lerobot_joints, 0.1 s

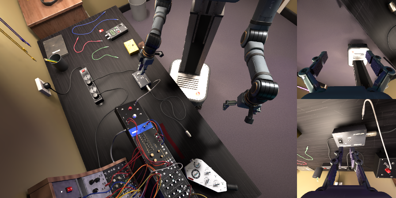R joints -16 8 120 -11 -95 56, 376 -314 110, 17 -32 -93, 82 56 -5, 20. L joints 24 0 86 0 -109 0, 532 216 155, 0 0 -100, 0 -100 0, 106. Torso joints 793. Camera 871 -81 920, -37 -16 -92, -25 97 -7
{"right_j1.pos": -16.2, "right_j2.pos": 8.3, "right_j3.pos": 120.5, "right_j4.pos": -11.4, "right_j5.pos": -94.8, "right_j6.pos": 56.2, "right_grip.pos": 19, "left_j1.pos": 23.5, "left_j2.pos": -0.1, "left_j3.pos": 85.9, "left_j4.pos": -0.2, "left_j5.pos": -109.4, "left_j6.pos": 0.0, "left_grip.pos": 100, "t1.pos": 793.4}

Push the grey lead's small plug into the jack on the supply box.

{"right_j1.pos": -17.1, "right_j2.pos": 0.7, "right_j3.pos": 121.1, "right_j4.pos": -9.6, "right_j5.pos": -97.8, "right_j6.pos": 48.9, "right_grip.pos": 19, "left_j1.pos": 23.6, "left_j2.pos": -0.1, "left_j3.pos": 85.8, "left_j4.pos": -0.2, "left_j5.pos": -109.4, "left_j6.pos": 0.0, "left_grip.pos": 100, "t1.pos": 793.4}
